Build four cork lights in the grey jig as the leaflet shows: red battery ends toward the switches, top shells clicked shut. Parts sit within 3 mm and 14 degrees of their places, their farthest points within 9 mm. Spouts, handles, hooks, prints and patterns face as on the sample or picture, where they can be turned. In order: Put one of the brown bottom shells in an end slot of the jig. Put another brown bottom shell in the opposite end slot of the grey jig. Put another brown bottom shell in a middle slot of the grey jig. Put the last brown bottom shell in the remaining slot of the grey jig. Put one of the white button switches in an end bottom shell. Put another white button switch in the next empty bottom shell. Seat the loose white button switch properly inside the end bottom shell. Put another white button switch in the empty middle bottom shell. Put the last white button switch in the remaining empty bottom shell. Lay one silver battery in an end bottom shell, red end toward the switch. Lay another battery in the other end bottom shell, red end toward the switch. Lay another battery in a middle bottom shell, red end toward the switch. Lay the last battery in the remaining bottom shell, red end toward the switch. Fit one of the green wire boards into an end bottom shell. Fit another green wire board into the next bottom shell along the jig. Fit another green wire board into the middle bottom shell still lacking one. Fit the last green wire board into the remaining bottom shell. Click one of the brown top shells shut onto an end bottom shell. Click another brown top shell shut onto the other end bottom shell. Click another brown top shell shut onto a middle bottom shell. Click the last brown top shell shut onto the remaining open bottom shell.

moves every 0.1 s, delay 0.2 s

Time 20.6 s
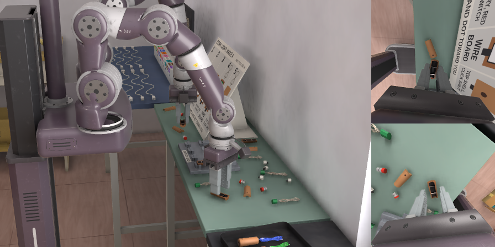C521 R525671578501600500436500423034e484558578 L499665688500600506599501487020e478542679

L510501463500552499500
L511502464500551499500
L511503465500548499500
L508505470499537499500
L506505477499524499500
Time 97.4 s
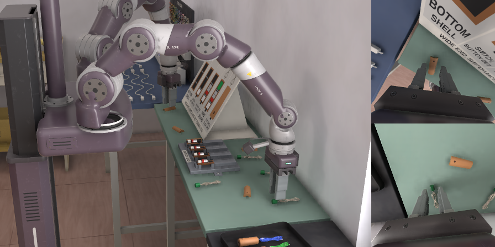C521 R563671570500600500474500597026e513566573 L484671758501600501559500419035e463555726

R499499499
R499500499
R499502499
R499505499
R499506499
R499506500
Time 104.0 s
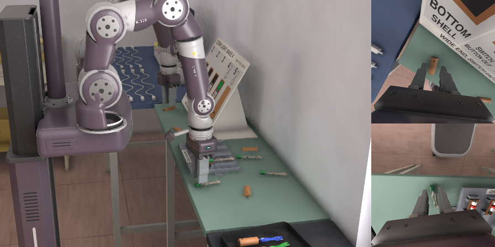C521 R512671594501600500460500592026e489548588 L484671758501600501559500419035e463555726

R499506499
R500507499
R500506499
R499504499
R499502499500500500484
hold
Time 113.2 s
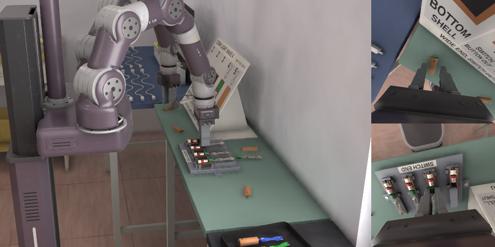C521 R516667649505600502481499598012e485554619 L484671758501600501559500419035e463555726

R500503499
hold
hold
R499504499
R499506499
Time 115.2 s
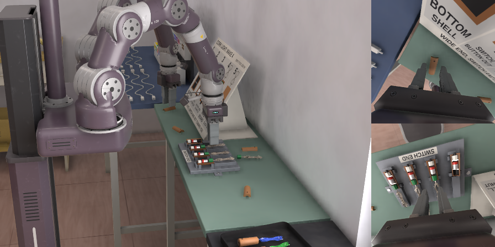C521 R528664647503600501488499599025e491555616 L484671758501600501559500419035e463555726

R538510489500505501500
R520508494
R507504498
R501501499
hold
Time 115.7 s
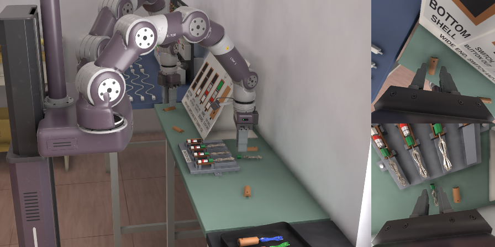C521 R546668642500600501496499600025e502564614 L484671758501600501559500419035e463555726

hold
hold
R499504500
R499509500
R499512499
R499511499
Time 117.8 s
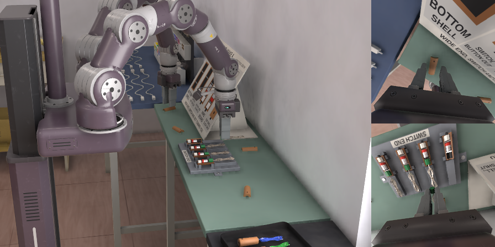C521 R526661655504600501486500599012e489555620 L484672758501600500559500419035e463555726

R474513515
R488510506
R496506501
hold
R499500499
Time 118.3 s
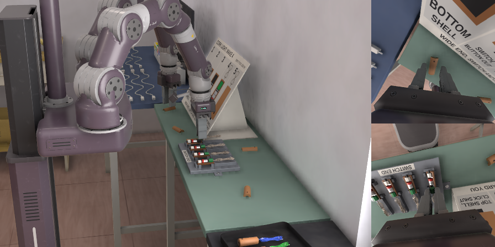C521 R514667663505600502481499598012e483557626 L484672758501600501559500419035e463555726

hold
hold
R499501499
R499502499500499499500
R499503499
R499504499500500499500
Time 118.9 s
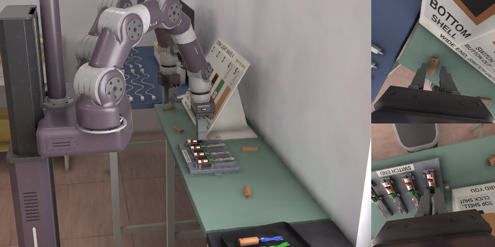C521 R514667663505600502481499598012e483557626 L484671758501600501559500419035e463555726

hold
hold
hold
hold
R499501498
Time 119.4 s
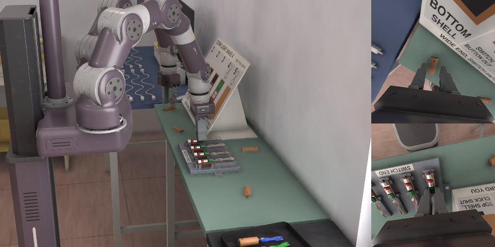C521 R514668663506600502481499598012e483558626 L484672758501600501559500419035e463555726

R499499498
hold
hold
R499501499
R499502499
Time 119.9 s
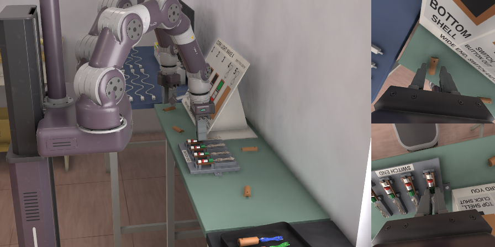C521 R514668663506600502481499598012e483557626 L484672758501600500559500419035e463555726

hold
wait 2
R499500498
R499499498
R500498499500500499500
hold
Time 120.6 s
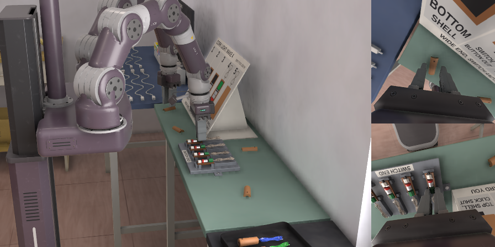C521 R513668663506600502481499598012e483557626 L484672758501600500559500419035e463555726

R500500499
R500502499
R499502499
hold
hold
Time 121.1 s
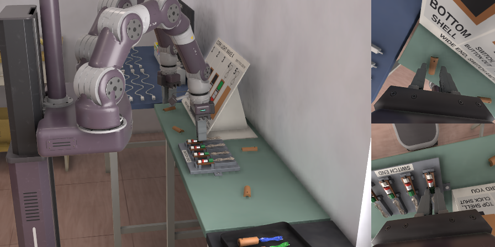C521 R514668663507600502481499598012e483558626 L484671758501600501559500419035e463555726

R500504499
R499506498
R499507498
R499507498
R500505499
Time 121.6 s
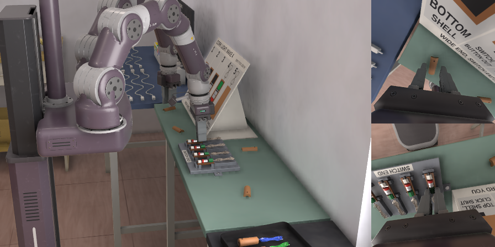C521 R514669663507600502481499598012e483558627 L484671758501600501559500419035e463555726

hold
hold
R500501499 L500503500
R500499499500500500506 L500507500
R500498499 L500509499
L499508498
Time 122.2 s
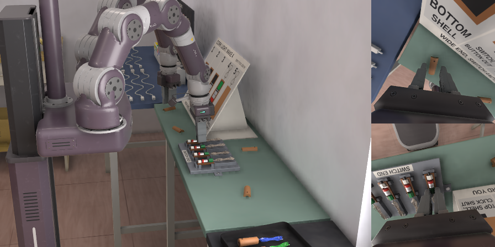C521 R514669663506600502481499598012e483558627 L484673758501600500559500419035e463557727

R499498499501500499500 L499505499
L499503499500500500481
hold
hold
hold
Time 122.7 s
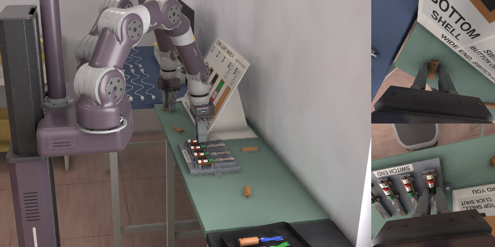C521 R514669663507600502481499598018e483558626 L484676758501600500559500419019e464559728

L500497499
R500493498 L500486499501501500500
R501488496500498500516 L500473497501503500500
R504487485500492500500 L501470488500513500500
R509489472500485501500 L504476479499525500500
R516492458499479502500 L507484468499536501500
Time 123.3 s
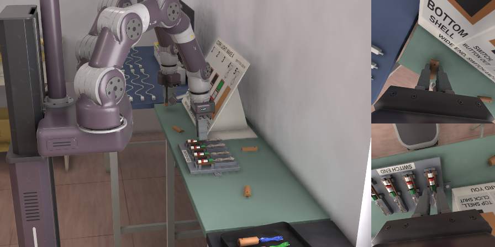C521 R515665660507600503476499597034e483555624 L484668756501600501552501415019e462552723

R521496446499474502500 L510490459499544501500
R522498440499471501500 L511495454499548501500e512487478
R522499439499471501500e514496466 L510498453499549501500e514489478
R523499439498471501500 L510499453500550501500e515493476
R523500438498471500500 L510500454500550501500e513494474
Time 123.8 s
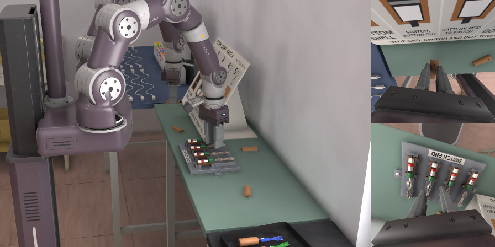C521 R526663633503600504434499575034e490550608 L489663736499600501476501403019e467544712

R523499438498471500500 L510499453500549501500e513494473
R523500439498471500500 L510500453500549501500
R523504439498472500500 L510500453500549500500
R522509441498474500500 L510500453500549500500
R518514451498480499500 L510500453500549500500
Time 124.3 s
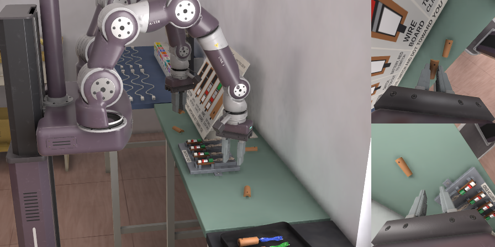C521 R538664601500600503405500532034e498551590 L495663711499600504408501460019e474541697

R513517464498488499500 L511500454500550500500
R507513481498495499500 L510500454500550500500
R503507493 L510500454500549500500
R500503499 L510500454500549499500
L510501454500549499500
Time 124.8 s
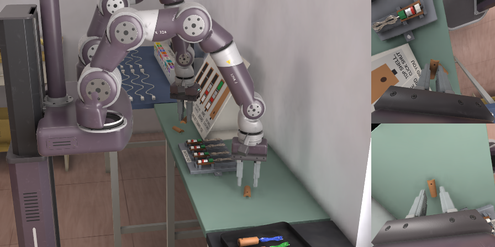C521 R545671585501600501401500512034e504557582 L501663687502600506412499548019e478539680

L510503454500548499500
L509505456500545499500
L507507463499533499500
R499499500 L505509473499520499500
L502508485499510499500
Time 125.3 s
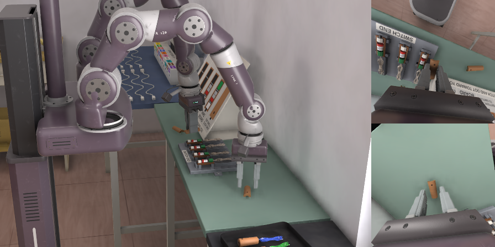C521 R545671585501600500401501512034e504557582 L507664664507600503473499596019e481541665

hold
L499501499
hold
hold
hold
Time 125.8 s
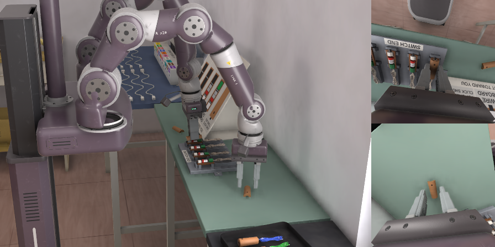C521 R545671585501600500401501512034e504557582 L508667660508600501482500598019e483543662

hold
L499500501
R499499501
L499500501
R499499501
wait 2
L499501501500499500500
L498503501500498499500
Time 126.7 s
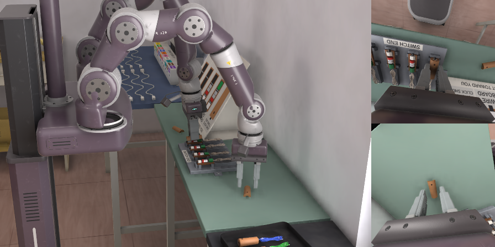C521 R545671585501600500401501512034e504557582 L508667660508600501482500598019e483543663

L499504500
L499504500
L500502500
L501501501500500501500
L501501502500500505500
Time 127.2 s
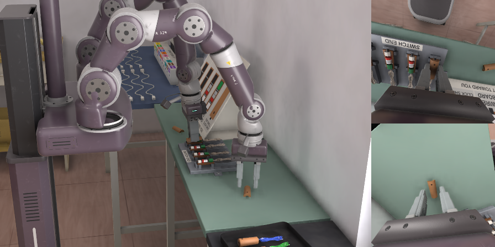C521 R545671585501600500401501512034e504557582 L508669660509600502480500598019e483545662

L499503501499500507500
L499504500499500505500
hold
hold
hold
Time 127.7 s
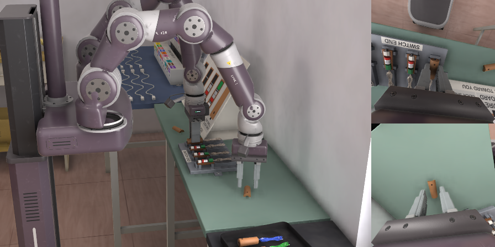C521 R545671585501600500401501512034e504557582 L508669660501600501480499598019e487545663

L498505500500500500504
L498508500
L498511501
L498513501
L499514501
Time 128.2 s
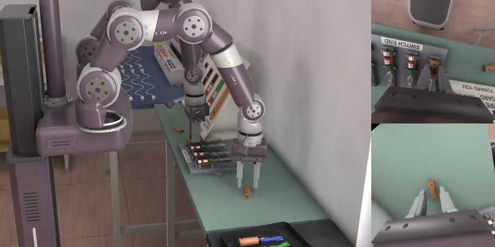C521 R545671585501600500401501512034e504557582 L508670660501600501480499598019e488546663

L499515501
hold
hold
R501503501 L499508501
R501507501 L499503501
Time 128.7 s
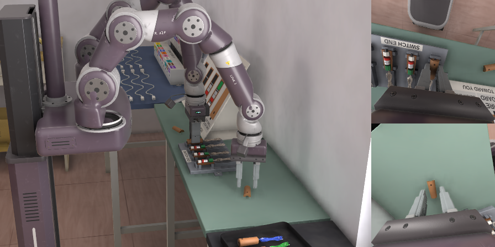C521 R544671585501600500401501512034e504557582 L508670660501600501480499598019e488546663

R500509501 L499501501
R499508500 L499499501500500499515
R498505500
R498503500500499500482
L498500500500500500500
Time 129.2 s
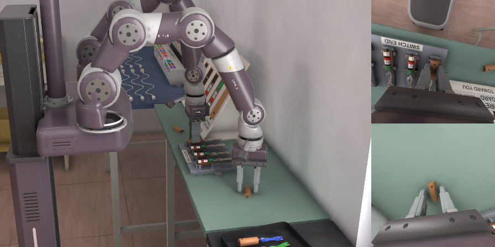C521 R545675585501600500401501512034e506560582 L508669660501600501480500598032e487545663

hold
hold
R499497500
R499486501500501500500 L499499501
R498475503500503500500 L499498501
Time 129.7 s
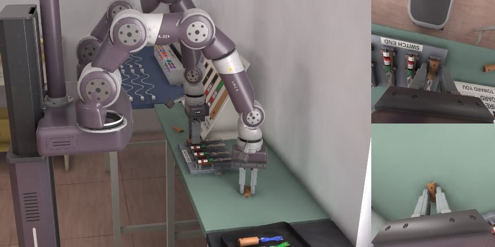C521 R545675585501600500401501511019e506560582 L508670660501600501480500598034e487545663

R491473510500512500500 L499492501500499500500
R484478518501522500500 L498487502500497500500
R476485529502533500500 L497486507500488500500
R470490538502540499500 L495489514500477500500
R467495542502543499500 L492492523500466500500
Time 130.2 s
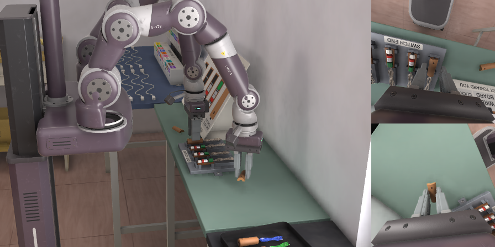C521 R539664592502600501409501541019e498550586 L508665662501600501473500596034e485542664

R465499543503544499500 L489495529500459500500
R465501543503543498500 L488498531500456500500
R467503541502540498500 L487499532500455500500
R473505533502530498500 L488500532500454500500
R480507524502519498500 L488500532500455500500
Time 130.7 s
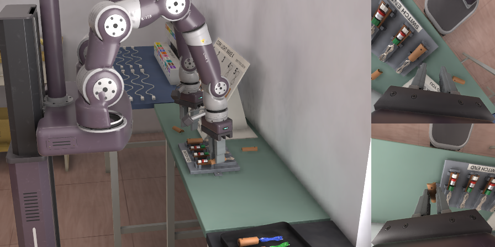C521 R521664615507600502464501593019e487546599 L502663677500600500415500553034e482539675

R488506514502509499500 L488500532500455500500
R495503506 L488500531500455500500
R498501501 L488504531501456500500
L489509530501459500500
L491515525501470500500
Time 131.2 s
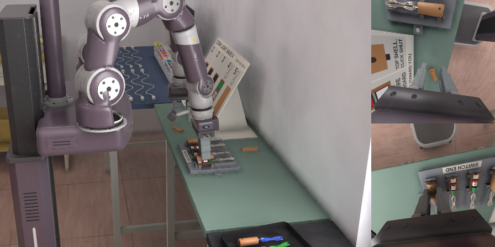C521 R516666622509600503481499598019e485547603 L496664694501600499404500472034e479539688

L492518518500482500500
L496515510500492500500
L498508503
L499503500
hold
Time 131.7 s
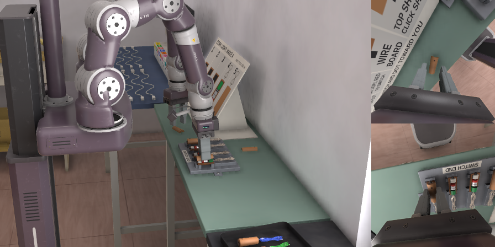C521 R516666622509600502481499598019e485547603 L494671702500600499418500443034e481546697

hold
hold
hold
hold
R500500498 L499499498
hold
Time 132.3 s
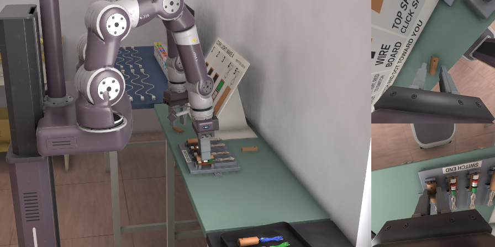C521 R516666622509600502481499598019e485547604 L494672702500600500417500444034e481546697

R499499499
L500499499
hold
R499500499
R500502499499499500500
R500503499
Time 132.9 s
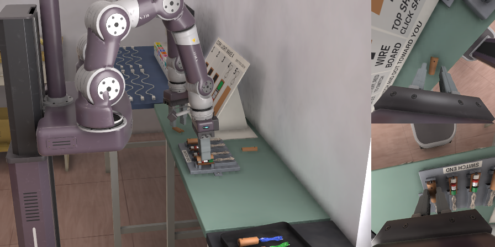C521 R516666622509600502481499598019e485547603 L494672702500600500417500444034e481546696

R500504500
R500503500
R500502500
R501502499500500502500
R501503499499500505500
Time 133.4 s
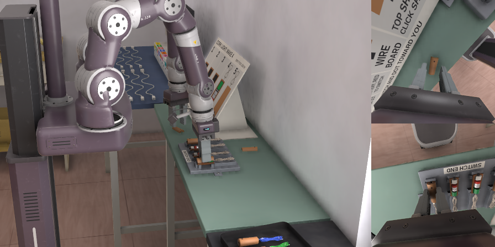C521 R516668622509600502480500598019e486548604 L494672702500600500417500444034e481546696

R500504499499500507500
R500503500499500505500
hold
hold
hold
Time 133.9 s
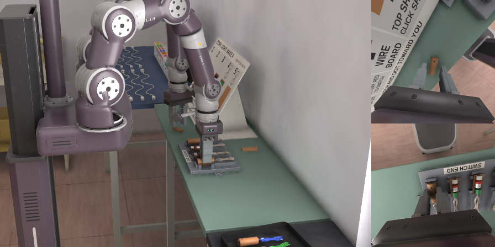C521 R516669622500600500480500598019e489550605 L494672702500600500417500444034e481546696

R499505499501500499504
R499507499
R499510499
R499513499
R499514499
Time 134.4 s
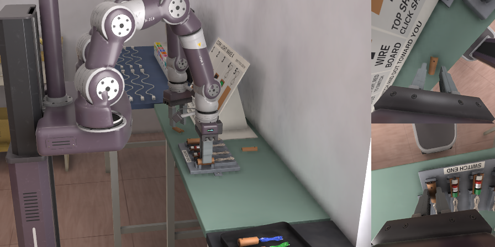C521 R516669622501600500480500598019e489550605 L493672702501600500417500444034e481546696

R499515499
R499515499500500499500
hold
hold
R499507499 L501503500
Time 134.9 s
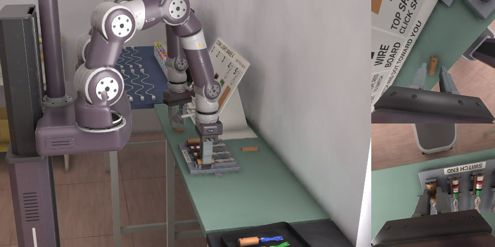C521 R516669622500600500480500598019e490551605 L493672702501600500417500444034e481546697

R499503499 L501508500
R499501499 L500510500
R500500500500500500515 L499508499
L499505499
R499499499 L499503499501500499482
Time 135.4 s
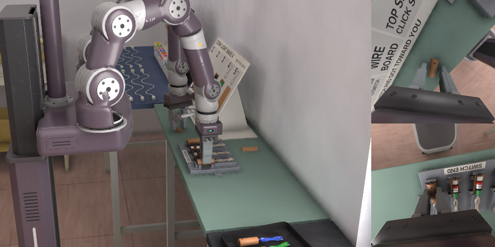C521 R516670622500600500480500598034e489550605 L494676702500600500417500444034e483549697

hold
L499500499500500500500
hold
L500497500
L500485499
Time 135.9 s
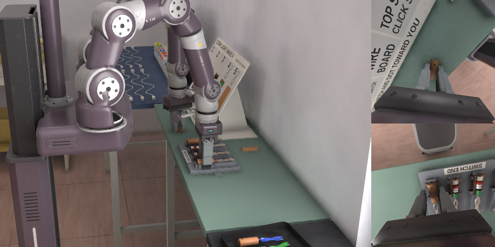C521 R516669622500600500480500598034e489550605 L494677702501600500417500444019e483550697

R499497499 L500473497500503500500
R499488499 L502471490501512500500
R500479496 L504477481501523501500
R504477486 L508485470501534501500
R507479473500500500526 L511491461501541501500
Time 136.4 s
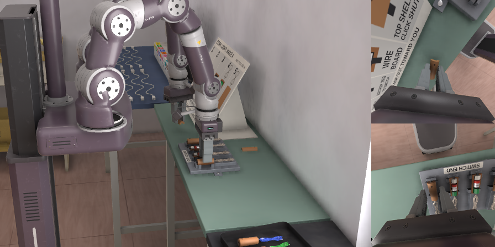C521 R516665621501600500480500598034e487547603 L495666698501600501409501459019e479541691

R511482458 L512495457501545500500
R513484447 L513498456501546500500
R512487450 L512500456501546499500
R509491461 L512501456501546499500
R505494478 L512501456501546499500
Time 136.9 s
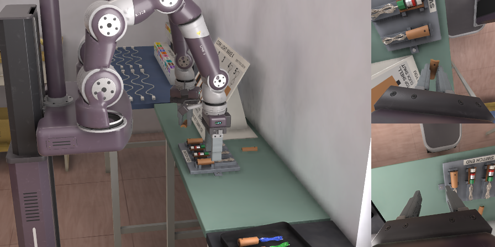C521 R522656600501600501480499598060e486540589 L502663676502600504407500538019e481539673

R502496491 L512501457500546499500
L511503458500545499500
L511505459500542498500
R499499500500500500500 L509507466499531498500
L506509475499519499500
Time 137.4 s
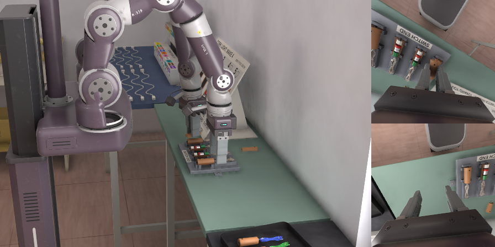C521 R524654594501600500480500598060e486539586 L508664654507600503465499594019e482541657

L503507486499509499500
L501504495
L499501499500500500500
hold
hold
